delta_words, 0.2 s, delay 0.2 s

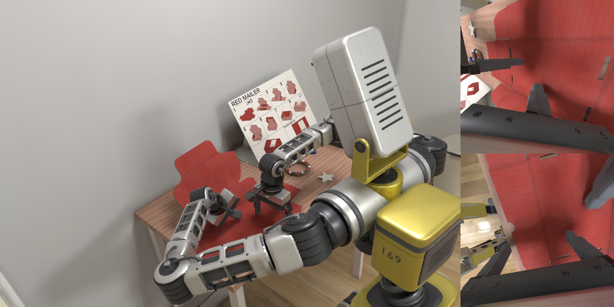R 37 812 874, -6 100 0, -74 -4 67, 109. L -77 814 906, 42 78 46, -65 61 -46, 0. Base. Camera 843, -7 53 85, 99 12 0

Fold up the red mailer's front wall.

R left 1 down 10 away 1 tipaway 0 L right 0 open 1 B500500500
